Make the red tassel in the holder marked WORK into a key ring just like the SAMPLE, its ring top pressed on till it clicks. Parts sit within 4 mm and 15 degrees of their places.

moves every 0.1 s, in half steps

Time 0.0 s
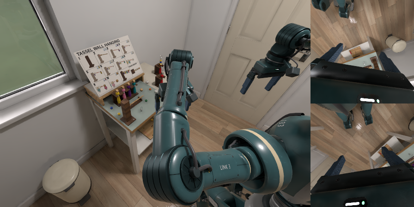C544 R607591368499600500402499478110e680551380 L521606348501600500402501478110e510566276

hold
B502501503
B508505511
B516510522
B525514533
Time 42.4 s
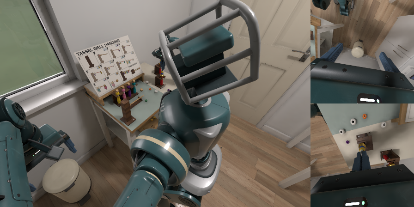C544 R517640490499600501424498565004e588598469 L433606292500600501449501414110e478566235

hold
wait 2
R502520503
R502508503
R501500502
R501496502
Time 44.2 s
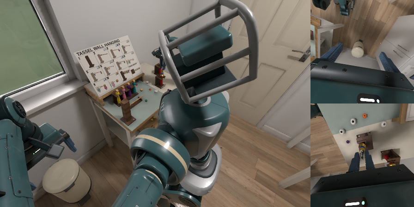C544 R518640491500600500424499565021e588598469 L433606293500600501449501414110e478566236

hold
R500496500
R500472500
R501444497500500500534
R502422487
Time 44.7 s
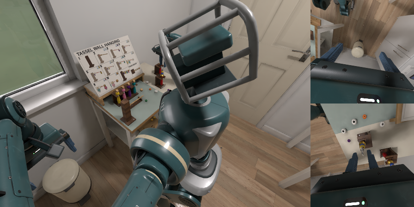C544 R518632490500600500424500565033e587597469 L433606293500600501449501414110e478566236

R504416472
R510426450
R513444432e509484495
R514460436
R509472453
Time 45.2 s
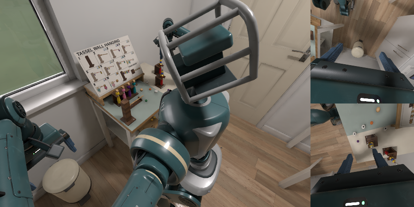C544 R521615475499600501424499565060e588592468 L433606293500600501449501414110e478565236

R504488475
R501496490
hold
hold
hold
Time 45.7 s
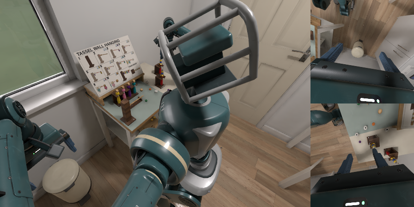C544 R521614473500600500424500565060e588592468 L433606293500600501449501414110e478566236

hold
hold
hold
hold
hold
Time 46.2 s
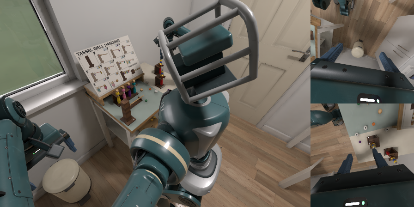C544 R521614473500600500424500565060e588592468 L433606293500600501449501414110e478566236

done
